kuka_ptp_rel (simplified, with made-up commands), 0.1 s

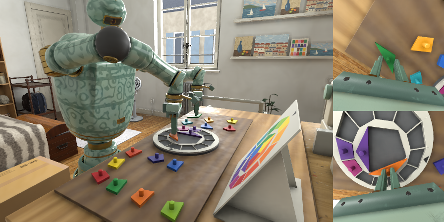R joints 112 13 -115 100 119 -78 88, 459 -30 853, 0 0 -100, 29 -96 0, 11. L joints 50 63 -44 118 112 -121 -69, 430 326 840, 0 -1 -100, 42 -91 1, 32. Torso joints 253. Base. Camera 782 -724 1143, -44 86 -26, 89 46 -1

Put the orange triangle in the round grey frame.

R: PTP_REL {A1 -0.29, A2 -0.07, A3 -0.13, A4 -0.11, A5 -0.36, A6 0.20, A7 0.00}
R: GRIP(0.0)
L: PTP_REL {A1 -0.30, A2 -0.04, A3 0.02, A4 -0.07, A5 -0.39, A6 0.29, A7 -0.24}
